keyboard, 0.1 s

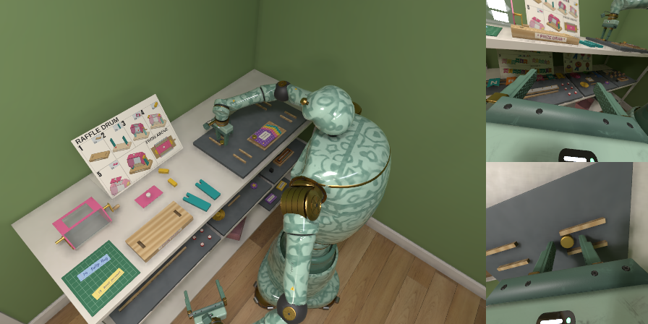R -59 1088 1092, 0 100 0, -71 0 70, 46. L -101 1157 378, -36 7 93, 93 4 36, 110. Base. Camera 1132, 3 75 66, 100 -4 0

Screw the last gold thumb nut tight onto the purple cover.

R> f3
